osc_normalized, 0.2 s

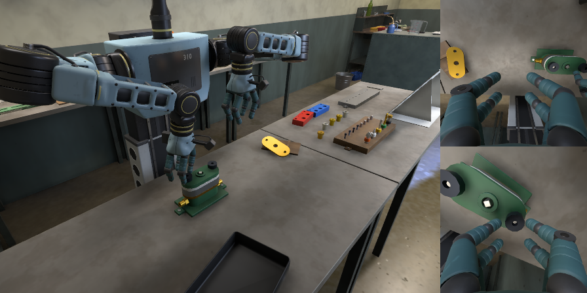R 305 -154 119, -9 -6 -99, 54 -84 0, 35, tips 19 -26 131, 19 26 131, -19 25 131, -19 -25 131. L 328 72 233, 0 0 -100, 0 -100 0, 38, tips 19 27 131, 19 -27 131, -19 -27 131, -19 27 131. Base. Camera 834 -503 554, -63 60 -49, 70 72 -2

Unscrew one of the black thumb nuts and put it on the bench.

[-0.008, 0.047, -0.001, -0.008, -0.011, -0.682, 0.36, 0.000, 0.000, 0.000, 0.000, 0.000, 0.000, 0.000, 0.000, 0.000, 0.000, 0.000, 0.000, 0.000, 0.000, 0.000, 0.000, 0.000, 0.000, 0.32, 0.000, 0.000, 0.000, 0.000, 0.000, 0.000, 0.000, 0.000, 0.000, 0.000, 0.000, 0.000, 0.000, 0.000, 0.000]
